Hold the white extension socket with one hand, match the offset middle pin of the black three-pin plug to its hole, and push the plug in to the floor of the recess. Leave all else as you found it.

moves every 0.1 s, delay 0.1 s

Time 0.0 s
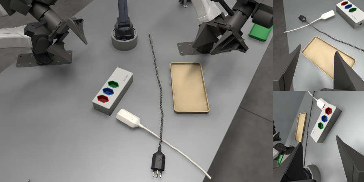C552 R456638392570555455429559462075 L547633390443558442448529580075

hold
R500498500503502499500 L502499498499502497500
R500494499507505498500 L504498495498506492500
R501490498513509497500 L506498491497511487500
R502485497518513494500 L508497487496516481500
R504480496523517492500 L510497483494519477500
R506480497525519489500 L511499482493521474500
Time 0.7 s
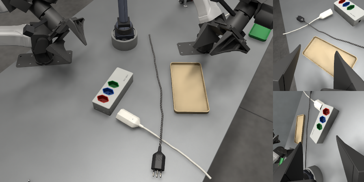C552 R455637390566559453426560471075 L547633389441561447456531584075

R508483498526520489500 L511501481493522473500
R510486499527520489500 L511503479493522473500
R511488499527521489500 L512504477493523474500
R513489499527522489500 L512504475492523474500
R515489499526522488500 L512505474492523474500
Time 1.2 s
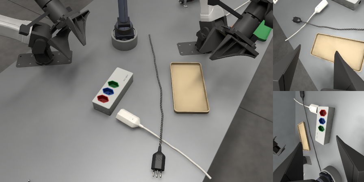C552 R456633388558566453426567503075 L549632384445572457486543589075

R516490499525522488500 L512506472491523474500
R517491498525523488500 L510506471491524475500
R518492497524523489500 L509507469491524475500
R519493496523523489500 L508507467491524476500
R521494495523523489500 L506508466491524477500
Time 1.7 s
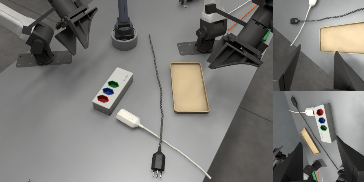C552 R459632387551574456435567537075 L550633376452581465518548586075

R522495495522524489500 L504508465491524477500
R523496493521524489500 L503509463490523478500
R524497493521524489500 L501509462490523478500
R524498491520524489500 L499510460490523478500
R524498490520525489500 L497510459490524478500
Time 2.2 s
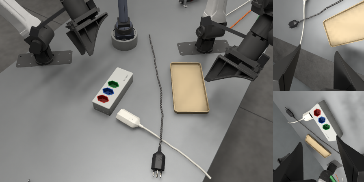C552 R464632384544580460452559565075 L550636366461587470549547574075

R525499489519525489500 L495511457490524479500
R526501488519525490500 L493512456490524479500
R526503487519525490500 L491513456489524479500
R526504486519526490500 L489513456489524479500
R526505485518526490500 L487513456489524480500
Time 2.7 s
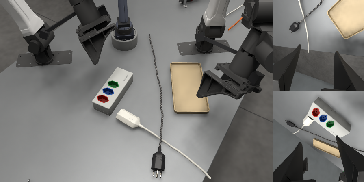C552 R470633380539585464475547585075 L546639354471592472574540555075

R526505485518526490500 L484513455489524480500
R526506484518526490500 L482514455489524480500
R525508482517527490500 L479515456489524480500
R525509481517527490500 L476516457489525480500
R525510479517527491500 L474516458489524480500
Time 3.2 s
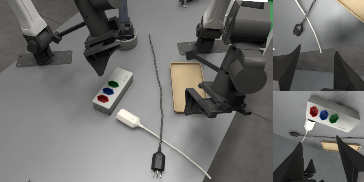C552 R476637374534589470501531595075 L539644342481593470591528530075

R525512478517527491500 L471517458489524481500
R525512477516527491500 L468517459489524481500
R523514475515526491500 L464518461489524482500
R521514476514525492500 L462518465489522483500
R519513476512522493500 L462518470490520485500
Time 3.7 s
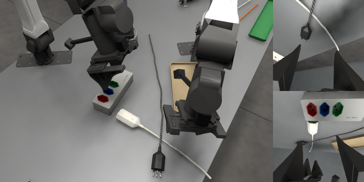C552 R481642367531592476529515595075 L528649331490593465599512504075

R517511478510519494500 L467515475492517488500
R515508481508514495500 L473512479493513491500
R512505485505510495500 L481508483
R510502490 L489505487496506496500
hold
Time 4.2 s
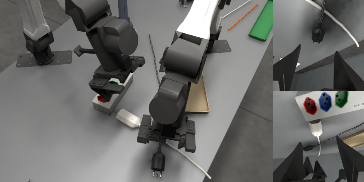C552 R484646361530593480546504589075 L518654325493592461599501487075

R508499495501503497500 L496502491
hold
L496503493498501498491
L497507495500500498500
L498514498502497498500
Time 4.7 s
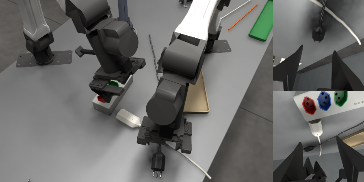C552 R485646361530593480548503588075 L518653324494591460599500485066

L496523496503495498500
L493532491502494499500
L493542491502494499500
L494550494503495498500
L499549497503495498500
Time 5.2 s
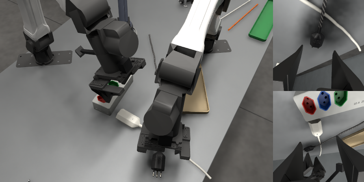C552 R485646361530593480548503588075 L518660324497593463599499489066

L506546501504496497500
L510539505505496497500
hold
L507520501
hold
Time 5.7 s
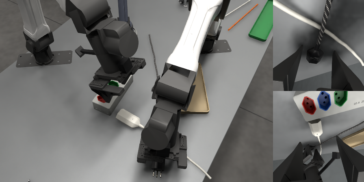C552 R485646361530593480548503588075 L519670324500594466600497492066

L504513499501498499460
L504513499501498499460
L505513500501498498460
L505513501501498498465
hold
R507500494 L504502501
R509502493501502498500 L504485501
R511504491501503497500 L504470500501499499500
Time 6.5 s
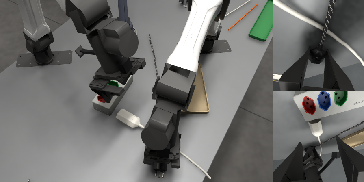C552 R485646361530593480548503588075 L518670323499594466600498492034

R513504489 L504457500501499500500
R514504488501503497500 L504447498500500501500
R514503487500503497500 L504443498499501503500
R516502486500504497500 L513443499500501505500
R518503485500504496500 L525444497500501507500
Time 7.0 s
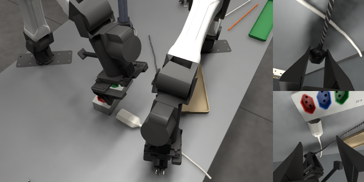C552 R486648360529594481549502587075 L518662322499594466600498492034

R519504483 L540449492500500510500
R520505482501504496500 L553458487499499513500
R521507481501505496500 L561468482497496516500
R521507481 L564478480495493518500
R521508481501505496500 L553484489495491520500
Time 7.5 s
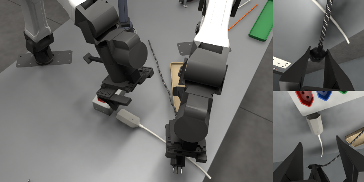C552 R490650356530594481551501586075 L530651319493594467600506495035

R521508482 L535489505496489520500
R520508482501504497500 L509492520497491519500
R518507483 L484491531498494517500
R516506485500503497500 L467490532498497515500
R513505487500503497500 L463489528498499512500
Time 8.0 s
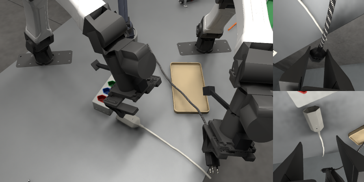C552 R495652352530593481554500584075 L546651322482593467597522508035

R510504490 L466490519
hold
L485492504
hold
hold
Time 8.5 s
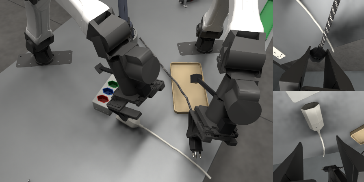C552 R497654351530593481555500584075 L537651330475591468595530509035

R503509492499500499491
R500519491498498500500 L495490500497500503500
R497532492497497502500
R492545494497496504500
R488555499499496506500
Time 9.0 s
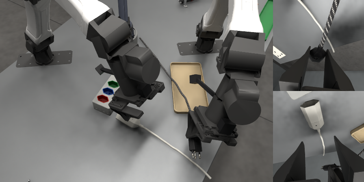C552 R498654350531593480555500584066 L537651330475591467595530509035

R487556500501497506500
R490547499501498505500
R494534497
R497522495
hold
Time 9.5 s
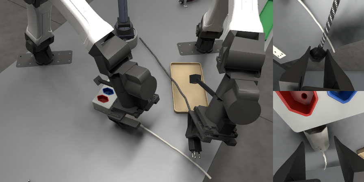C552 R494669352526595482552502586066 L537651330474591467595530509035

hold
hold
R502510497500499499500
R506509499501499497500
R506509499501498496500
hold
hold
R508509498501498496500
R509509498501498495500
R510509497
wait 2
R510509497501498495460
R510509497501498495460
R508509498501498495460
R504509500501499498460
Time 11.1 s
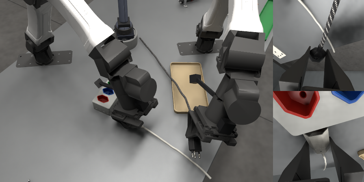C552 R496670351530594482551500586040 L537651330474591467595530509035

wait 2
R502501498501501498500 L497487499497499503500
R499487494500504497500 L497479498496498504500
R499467490499508494500 L497472497494496507500
R499445487498511489500 L496468496491494509500
R501427482498515484500 L494464494488492512500
R505416477498518479500 L492462493486491515500
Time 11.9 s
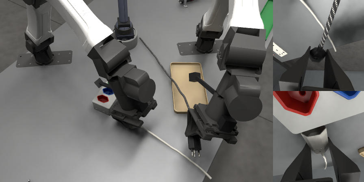C552 R495668350530594482554499584039 L536648329473589465594533511035

R509418474499519476500 L491464492485491517500
R511432474502519476500 L488466491485491518500
R510449477505517477500 L485467491485492520500
R511460480507515478500 L482467492485492521500
R512466481507514479500 L481467493485493522500
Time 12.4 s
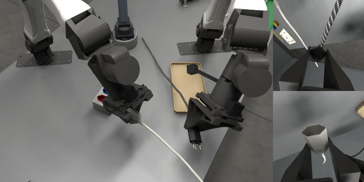C552 R497647342545585473567489574039 L534641329465581453588546514035

R516470480507513478500 L481469496485494523500
R519473477507512478500 L479471499485495523500
R521478475508512477500 L477473503486496523500
R521483474509513477500 L475476506486497523500
R520491474511514477500 L473477509487499523500
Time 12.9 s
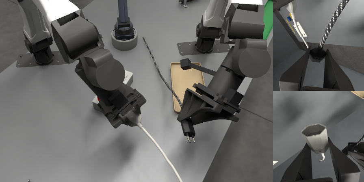C552 R499641336556579473573469560039 L528636330453566441575565513035

R519498475513514477500 L472478512487500523500
R517501476515514476500 L472479514487501523500
R516501475515514475500 L471479517488502523500
R514500475515514475500 L470479519488502523500
R513500477514514474500 L471478521489503523500
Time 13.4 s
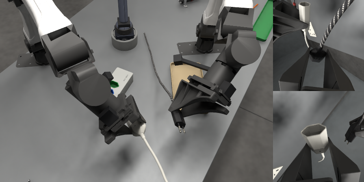C552 R502640329567569473572447544039 L522635336443551436560579509035

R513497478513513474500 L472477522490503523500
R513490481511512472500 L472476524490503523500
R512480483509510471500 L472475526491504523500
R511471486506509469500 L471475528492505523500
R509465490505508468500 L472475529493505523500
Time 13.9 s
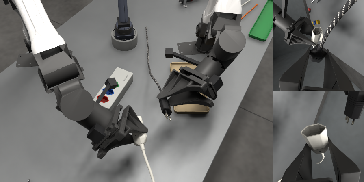C552 R504640323577557470564428527039 L515634343434536434545589504035

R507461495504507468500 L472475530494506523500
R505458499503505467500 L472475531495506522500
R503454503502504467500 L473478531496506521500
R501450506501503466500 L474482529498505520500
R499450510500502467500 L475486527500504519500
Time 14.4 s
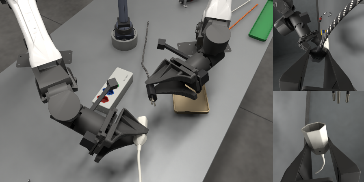C552 R506637322587537467542410512039 L506632353425521437525597502035

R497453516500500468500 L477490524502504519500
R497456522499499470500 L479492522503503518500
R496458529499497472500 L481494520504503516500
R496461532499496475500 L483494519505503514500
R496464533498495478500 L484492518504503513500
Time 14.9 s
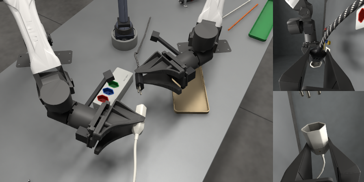C552 R505632327593515466518402505039 L499632361419511442509599505035

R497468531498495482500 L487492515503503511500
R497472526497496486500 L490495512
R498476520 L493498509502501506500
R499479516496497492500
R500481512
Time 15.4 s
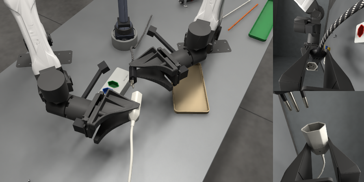C552 R503628334595503468504400502039 L495631366416505445501600508035

hold
hold
hold
R503491513498495497500 L502500504501501501500
R505496519500492497500 L506498506
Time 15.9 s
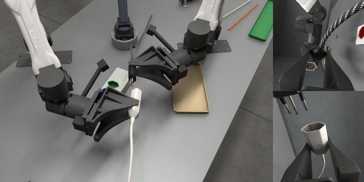C552 R503627335595500469501400503039 L495630366416504445499600508035

R507501526501488497500 L511496506
R509506531503485497500 L515493506500501500500
R508509530503486497500 L516492506499501500500
R507510525503488498500 L514493504498501499500
R504510519
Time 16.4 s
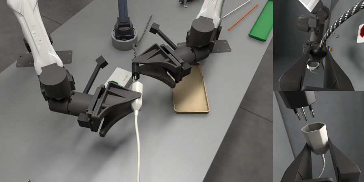C552 R505627340597498477499400502039 L498628366417502445499600506035

hold
hold
hold
hold
hold
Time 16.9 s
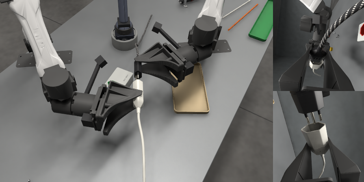C552 R505628343598498482498400500039 L499627366416503446500600506035

hold
L503501503
hold
R502501506 L503499500501499500500
R504495507500497498500 L503496495501497502500
R506492509500496498500 L503494492501495503500
R507491512501495498500 L504494490502494503500
R508491513501494498500 L504494489502493503500
R507491512501494498500 L504494490
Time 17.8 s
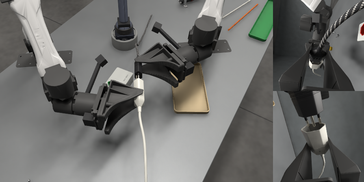C552 R506628344599498483498400499039 L499627366417503444499600507035

R506492511 L504494491501495503500
hold
L502495495500497502500
L502495495
hold
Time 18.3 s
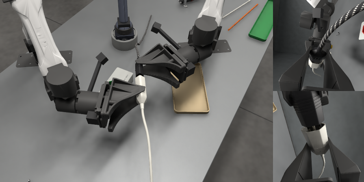C552 R507628346599498486498400497039 L500627364419503442498600509035

hold
R503492503500498498500 L502494495500498502500
R503491503501499498500 L502494495500497502500
R504491503502499498500 L502494494
L503494493500496502500
R504491504501498498500 L503494493500496502500
R504492505 L503494492500495502500
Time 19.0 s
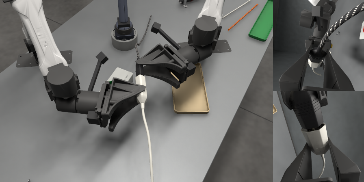C552 R508627346599498486498400495039 L500627364420503440497600509035

R505492510500495498500 L505494489500494502500
R505493516499492498500 L508495485500491502500
R505493522499489499500 L511495480500489501500
R505494527499487499500 L513495476500487501500
R505494527 L514495476500486501500
R505494527499487499500
hold
L513495476
